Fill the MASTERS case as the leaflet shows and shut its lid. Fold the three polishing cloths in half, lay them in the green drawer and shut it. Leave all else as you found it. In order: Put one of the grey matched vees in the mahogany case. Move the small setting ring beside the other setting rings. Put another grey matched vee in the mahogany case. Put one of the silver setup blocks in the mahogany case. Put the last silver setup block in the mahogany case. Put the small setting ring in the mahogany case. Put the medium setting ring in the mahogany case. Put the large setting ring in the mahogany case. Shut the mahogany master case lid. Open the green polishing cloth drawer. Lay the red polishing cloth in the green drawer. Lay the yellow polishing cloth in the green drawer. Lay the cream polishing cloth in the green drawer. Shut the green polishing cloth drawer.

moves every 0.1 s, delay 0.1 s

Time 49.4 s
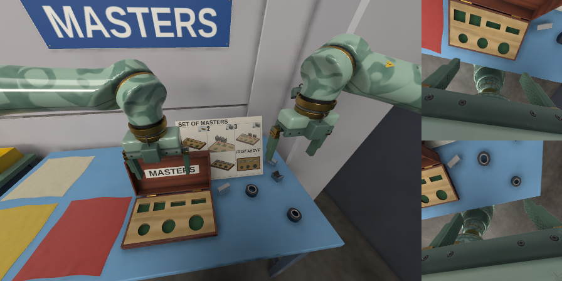C537 R559566317500600500600500507110e620527281 L475576313499600500600501507110e406514290 E496537

E632487
E649485
E657484
E655485
E643486
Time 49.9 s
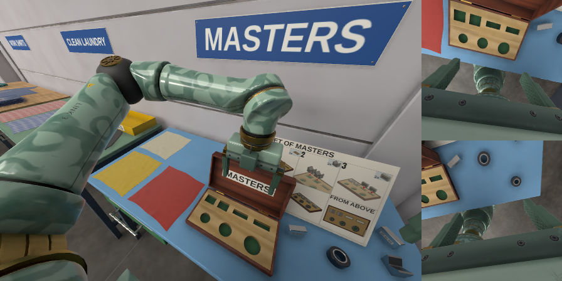C534 R601567262500600500583500445110e627529196 L531577311499600501583501444110e462516334 E534534

E622488
E593491
E559494
hold
hold
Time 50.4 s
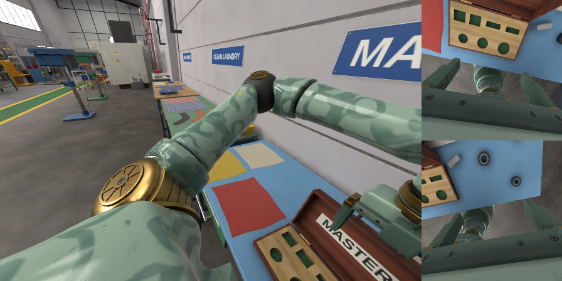C530 R601568196500600500535500406110e584530128 L573578276500600501535501406110e531517335 E570530

hold
hold
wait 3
R500502500 L500502500
R500508500e501507500 L500508500e502508501
R500516500e503515500 L500516500e503515501
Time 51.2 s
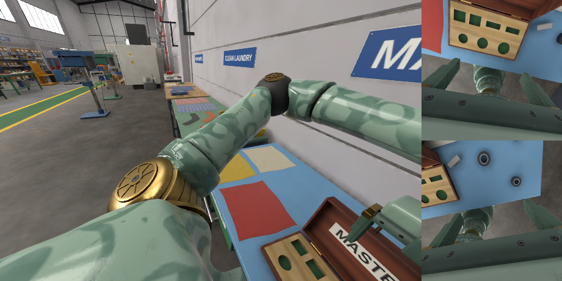C530 R600569192500600500531500405110e579531124 L575579273500600501531501405110e536518334 E572530

R501522500e504522500 L500523500e505521503
R501525500500500501500e504521499 L501524501500500501500e506522503
R499521500e503518499 L500521500e505519503
R499519500e504519499 L499520500e505519503
R499517500e504519500 L499517500e504518503
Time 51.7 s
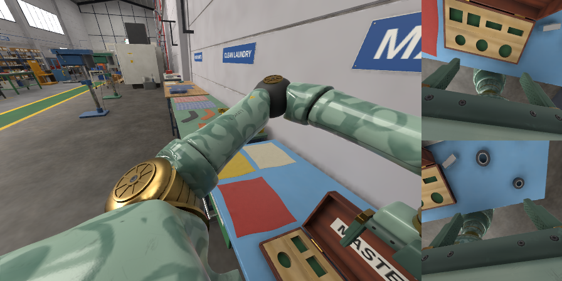C530 R596571191499600500531500405110e578531122 L572581272499600501531501405110e535518334 E572530

R500519500e504520500 L500518500e505519503
R500518500e504520500 L500518500e505520503
R500519500e505522500 L500519500e505520503
R499521500e505524499 L499521500e506523504
R499521500e505524499 L499522500e507524504
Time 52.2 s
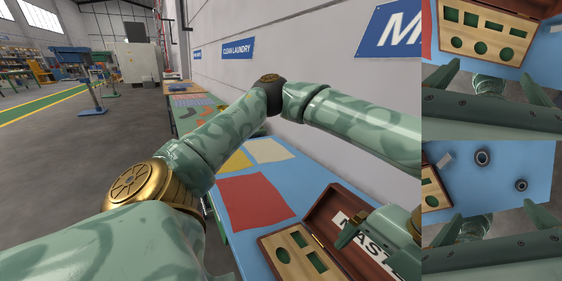C530 R591570189499600500531500405110e575532120 L567580270499600501531501405110e533519334 E572530

R499519500e505523499 L499520500e506521504
R499516499e504519499 L498516500e505517503
R498512499e504516499 L498511499500500499500e504514503
R498505500500500499500e503512500 L499505499e502510502
L499501500
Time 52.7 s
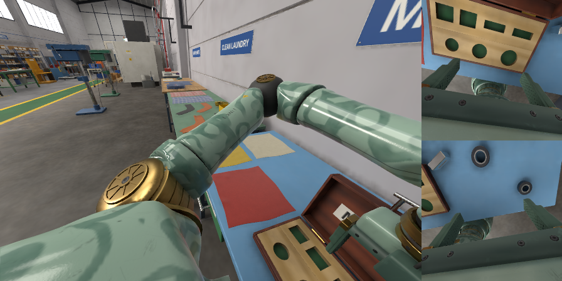C530 R586568187500600500531500405110e573532118 L562578269500600501531501405110e531517335 E572530

hold
hold
hold
hold
B499501505
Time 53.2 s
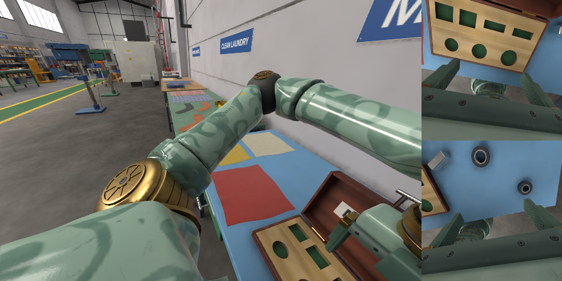C530 R585567187501600500531500405110e572531118 L561577269500600501531501405110e531516334 E572530

B497504517
B494507532
B490510545
B488512556
B486513564
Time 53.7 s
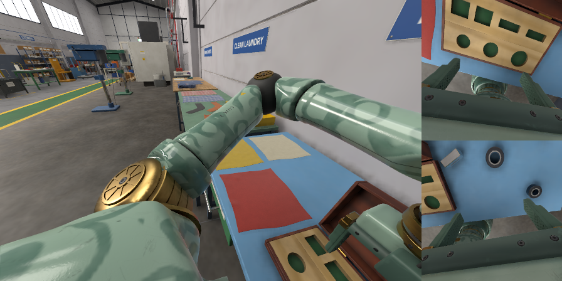C530 R585567187500600500531500405110e572531118 L561577269500600501531501405110e530516334 E572530

B485515570
B485515572
B485515569
B486514563
B488512556
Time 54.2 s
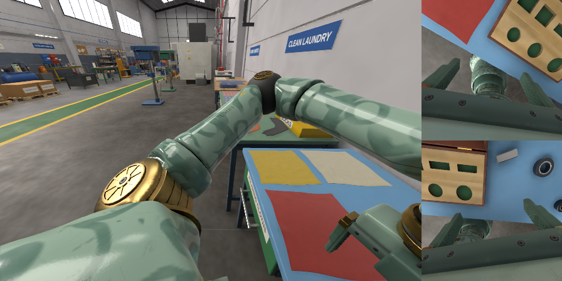C530 R585567187500600500531500405110e574531121 L561577269500600501531501405110e527516336 E572530

B491509545
B494506531
B497503516
hold
hold
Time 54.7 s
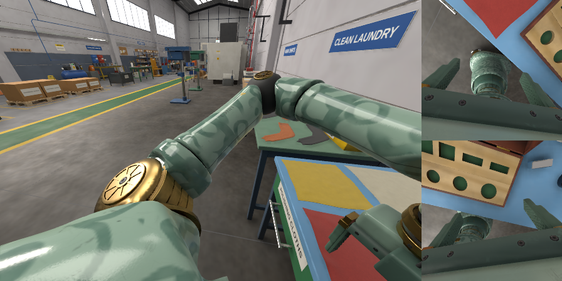C530 R585567187500600500531500405110e573531118 L561577268500600500531500405110e531516334 E572530

hold
hold
hold
E490504
E465513
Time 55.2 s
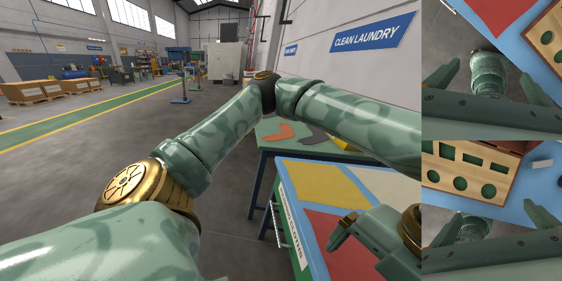C530 R586567188500600500531500405110e573531118 L561577269500600501531501405110e530516334 E572530

E432525
E401535
E383541
E382542
E400536
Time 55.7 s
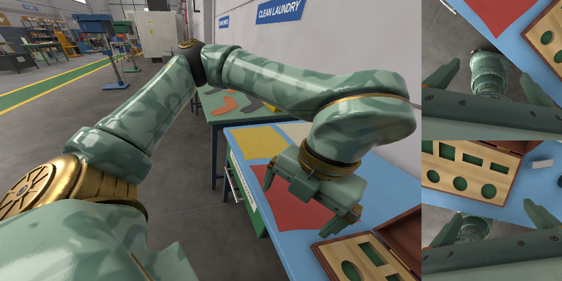C539 R595564228500600500568500427110e612527160 L538574292500600501568501427110e483513339 E547539

E433524
hold
hold
hold
hold
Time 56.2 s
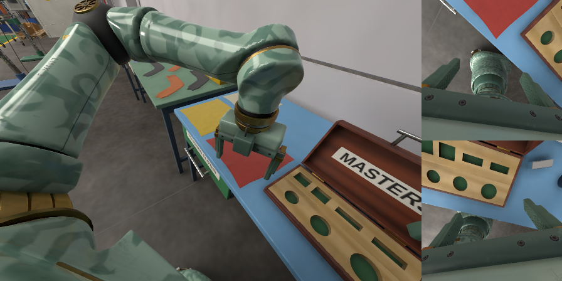C545 R591562257500600500587500450110e627525197 L518572302499600500587501450110e452511330 E530545

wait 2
L491502504500497498497
L482506510501493496491
L474510515502489493500
L469513519502486492494
L467516521502485492500
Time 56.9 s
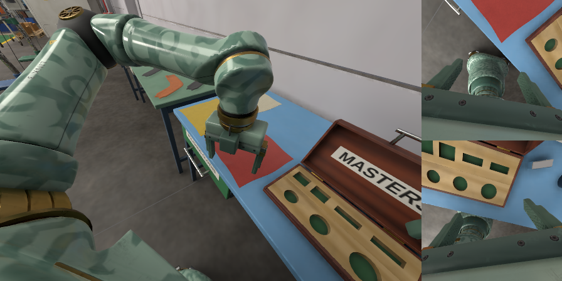C545 R591562257500600501587500450110e627525197 L512574305506600502591496458101e441514331 E530545

L469518521502485492494
L471519521502486492500
L472521522502486492494
L474522523502485491500
L476522523502485491495
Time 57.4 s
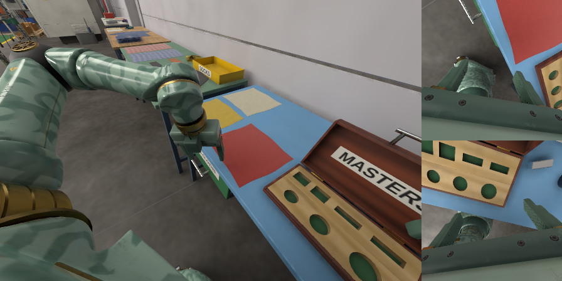C545 R591562257500600501587500450110e627525197 L494586319521597510597480487083e408529325 E530545

L478523523502486491500
L480525524501486491494
L482527524500487489500
L483529525500488488495
L483532525500488488500
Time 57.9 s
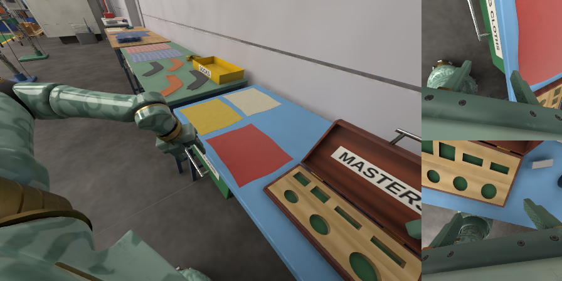C545 R591562257500600501587500450110e627525197 L482600332536592518592462511067e390540312 E530545

L484533525500488488496
L485535525500488488500
L487536525500488489495
L488536524499489489500
L490536524499489489500
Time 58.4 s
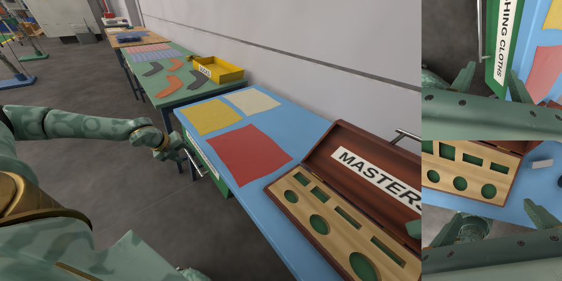C545 R591562258500600501587500450110e627525197 L475618343548583526579445529058e385543307 E530545

L493529519500491491500
L496520512500494494500
L499509506
L501502502500499499497
L501499501500500500497
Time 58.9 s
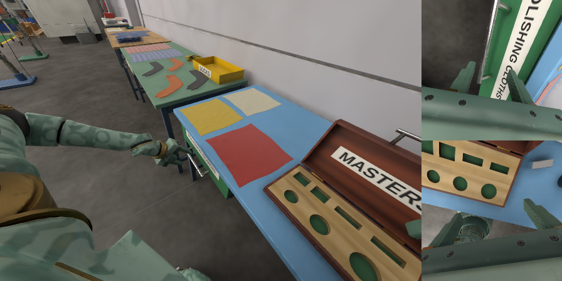C545 R591562257500600500587500450110e627525197 L471632351555577532566436539058e387547308 E530545

hold
hold
hold
L504513504501500500491
L507526508501500500481
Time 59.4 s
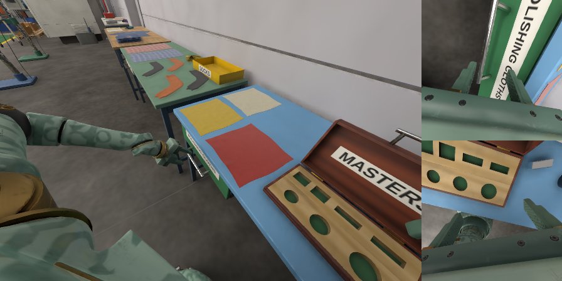C545 R591562258500600501587500450110e627525197 L471632352555577533566436539046e388548310 E530545

L509530509
L508527509
L505516505
hold
hold
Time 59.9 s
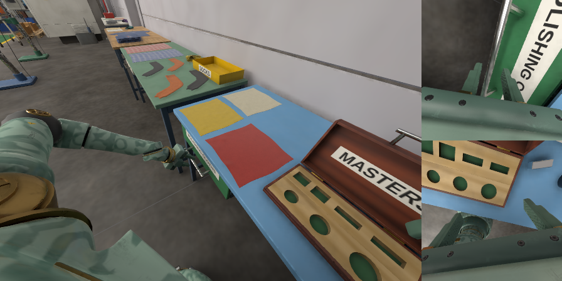C545 R591562257500600500587500450110e627525197 L475645356556576533566436538036e395555315 E530545

hold
hold
L500500500
L501502500
L504506502
L507511504
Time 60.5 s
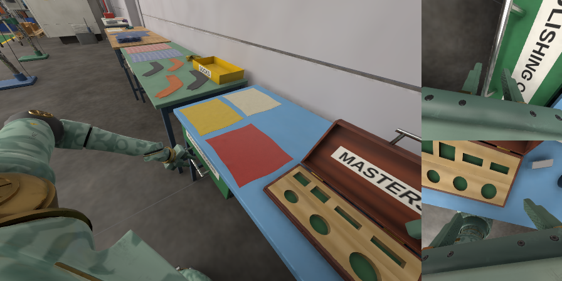C545 R591562258500600500587500450110e627525197 L476646356555576533566436538036e395555315 E530545

L509515506e510516503
L508514506500500500478e509516502
L506510503e507511502
L504505502e504506501
L501504500
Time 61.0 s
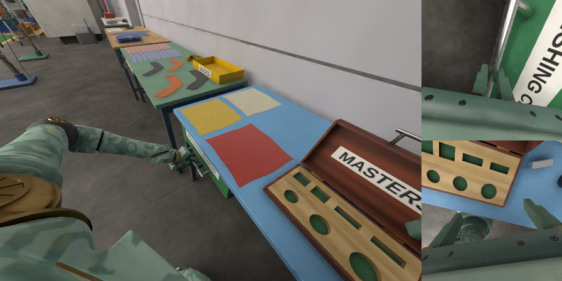C545 R591562257500600501587500450110e627525197 L480652359556576533566435538015e399561317 E530545

hold
hold
L499501499499500500485
hold
hold
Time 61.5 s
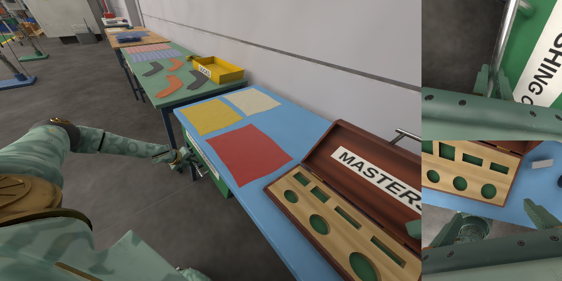C545 R591562257500600501587500450110e627525197 L480652359556576533566435538013e400562317 E530545

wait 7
L496501498
L492501495
L486501492
L480501488
L477501486500499501500
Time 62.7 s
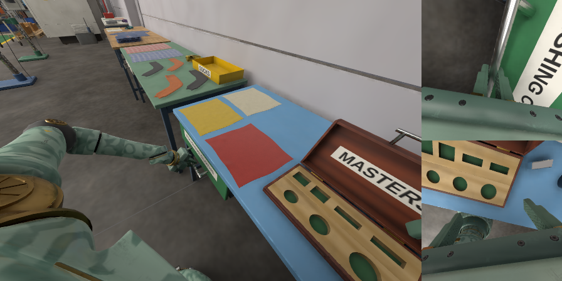C545 R591562257500600500587500450110e627525197 L476652356556576533566435538014e396561314 E530545

L477501487
L478502488
L478502488
L477502488
L477502488
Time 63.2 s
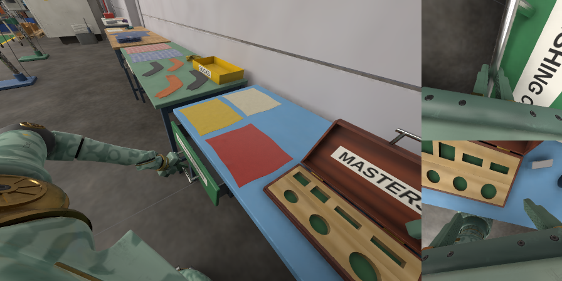C545 R591562257500600500587500450110e627525197 L467652351556576533565435538014e390559309 E530545

L477502488
L477502488499500502500
L477502488
L477502488
L477502488500500501500
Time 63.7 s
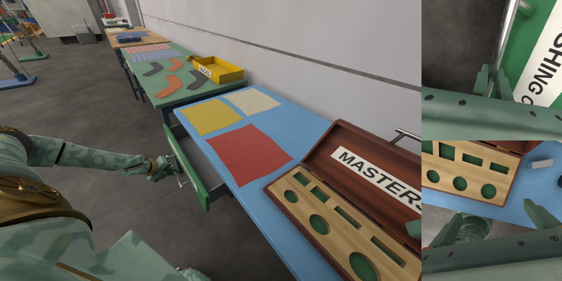C545 R591562257500600501587500450110e627525197 L457652345556576533565435538014e384557302 E530545

L478502488
L478502488
L479502488499500502500
L479502488498500503500
L479501487498499503500
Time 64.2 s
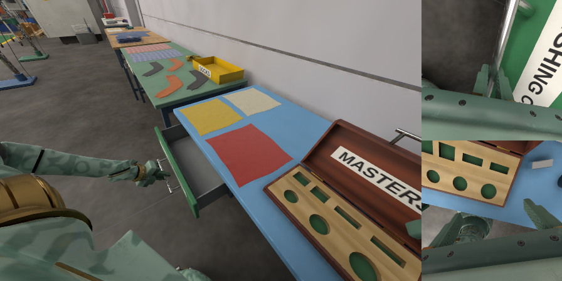C545 R591562258500600501587500450110e627525197 L446652338556576533565435539014e378554295 E530545

L479501487
L480501487499499502500
L481500487498499503500
L482500487
L485500489
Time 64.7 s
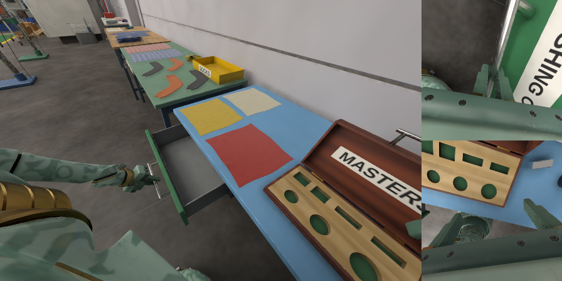C545 R591562257500600500587500450110e627525197 L435652332552579533567438541014e374550288 E530545

L491500493
hold
L500500498
hold
hold
R500494501501504499500
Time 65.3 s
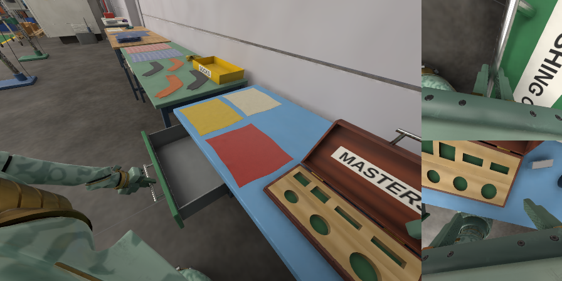C545 R591562257500600500587500450110e627525197 L431652330552579532568439541014e373548286 E530545

R500487502502508499496
R502481504503512499500
R503478506503514498500
R505477507503515498500
R507476508504516498496
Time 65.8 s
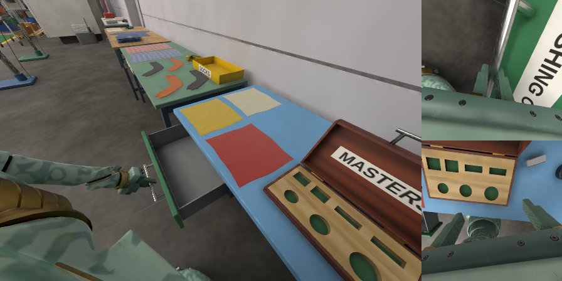C545 R592552260503600505574501432106e626521199 L431652330552579532568439541014e373548286 E530545

R508477508504516497500
R509479508504516497500
R510480509504516498500
R511481510503515498495
R512482510503515498500
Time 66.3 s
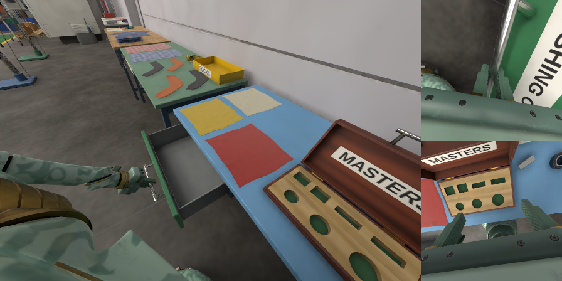C545 R597541265509599510550504414097e624515202 L431652330552579532568439541014e373548286 E530545

R513483510504516497500
R514485510504516497500
R515487511504516498496
R515489511504515498500
R515491511504515497497
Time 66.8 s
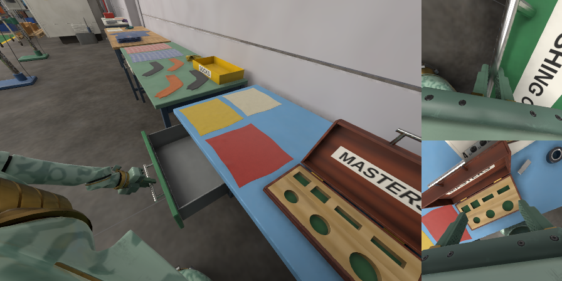C545 R604533270516598512525508404093e623511204 L431652330552579532568439541014e373548286 E530545

R515493511504516497500
R515495512504516497500
R517498512506514498500
R518499513508513498495
R520499514509514498500
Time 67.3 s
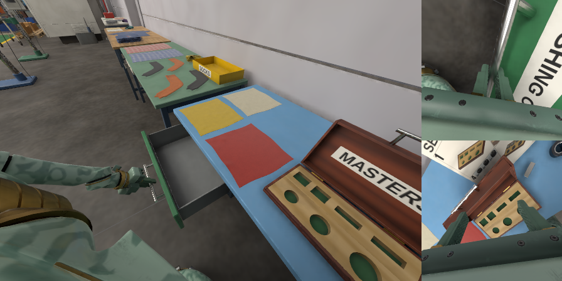C545 R613531277523596515497516401085e622509207 L431652330552579532568439541014e373548286 E530545

R521499516509514498500
R523499517509513498500
R525499517509513498496
R528499517509514498500
R530499518509513498497
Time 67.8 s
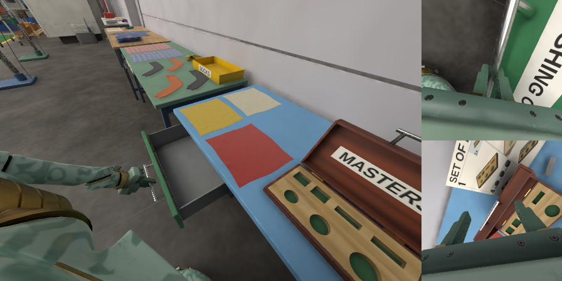C545 R626531286531592523473532409081e623512210 L431652330552579532568439541014e373548286 E530545

R531498519510513498500
R532498520510513498500
R534499520509513498500
R536499521509514497495e497502514
R537498522509514497500e494498515
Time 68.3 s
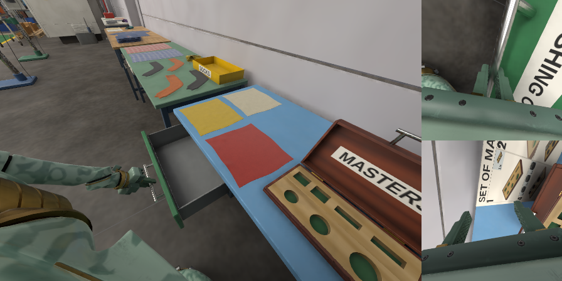C545 R644530297540587529453547425073e622516216 L431652330552579532568439541014e373548286 E530545

R538498522510513498500e494498517
R539498522510513498500e493500521
R538498521509513497497e490498524
R531498517507510497500
R522498512505507498500
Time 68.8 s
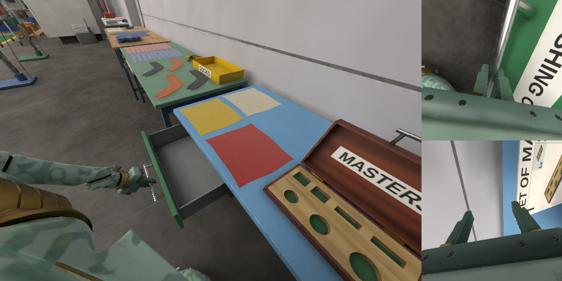C545 R666530310551580531438559449070e617515229 L431652330552579532568439541014e373548286 E530545

R511498506503504499500
hold
hold
hold
hold
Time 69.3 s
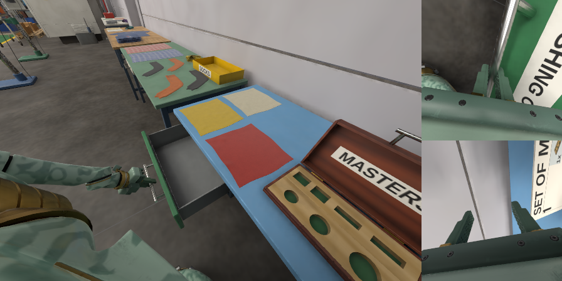C545 R668530311553579531436561453070e616515232 L431652330552579532568439541014e373548286 E530545

hold
hold
R499498499
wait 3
L503500500
R500499499 L507500502
L513500506
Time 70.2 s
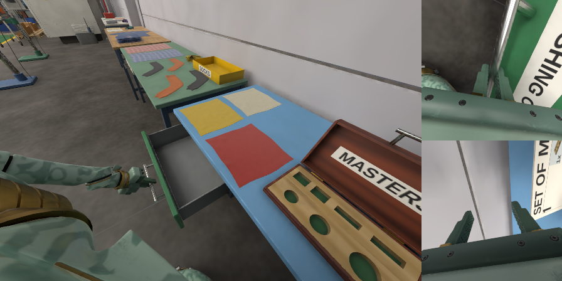C545 R668529311553579531436561453070e616515232 L432652330552579532568439541014e374548287 E530545

L518499509
L520499510
L521499510500500499500
L520499510
L520499511
